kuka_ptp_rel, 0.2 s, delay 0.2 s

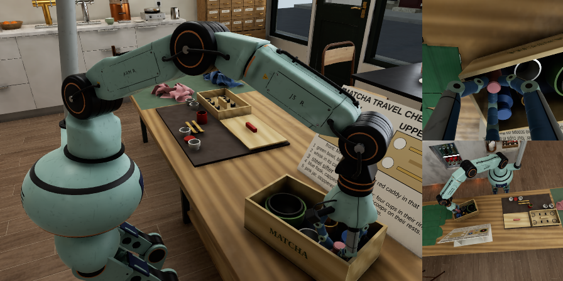R joints 55 55 55 8 64 -118, 361 -546 81, 0 0 -100, 50 87 0, 20, tips 0 -16 146, 17 9 146, -15 9 146. Torso joints 255. Base. Camera -55 -878 583, 34 82 -47, 92 -39 -2

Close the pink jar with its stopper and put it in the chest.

GRIP(25.4)
SET_thumb({thumb_x 0.0, thumb_y -6.7, thumb_z 1.6})
SET_index({index_x 7.5, index_y 4.1, index_z 2.2})
SET_middle({middle_x -7.4, middle_y 4.2, middle_z 2.2})
